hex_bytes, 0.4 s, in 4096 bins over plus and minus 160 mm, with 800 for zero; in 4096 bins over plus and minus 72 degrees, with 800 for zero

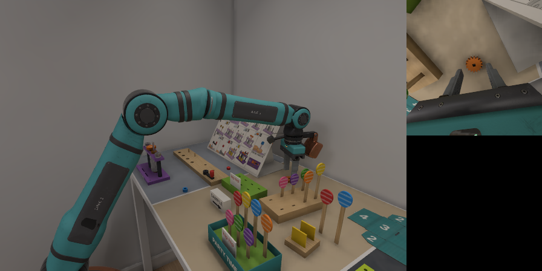R 337 435 847, 0 100 0, -12 0 99, 53. Base. Camera 1281, -1 31 95, 100 4 0

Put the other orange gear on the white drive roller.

7FD7FF8B4800800800851800800800
